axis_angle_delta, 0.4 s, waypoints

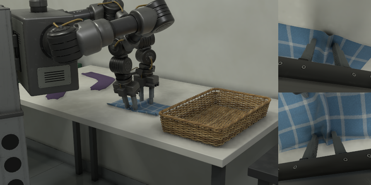R 418 7 16, 28 15 -95, 48 -88 0, 34. L 516 53 14, 1 0 -100, 48 -88 0, 42. Base. Camera -296 -1560 590, 42 86 -29, 90 -44 -2

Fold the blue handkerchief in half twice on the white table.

right position: -0.3 -0.2 -0.2; rotation: -0.27 0.91 0.30 0.4; gripper: 1.8
left position: -0.4 -0.1 -0.1; rotation: -0.78 -0.02 -0.62 0.2; gripper: 2.7
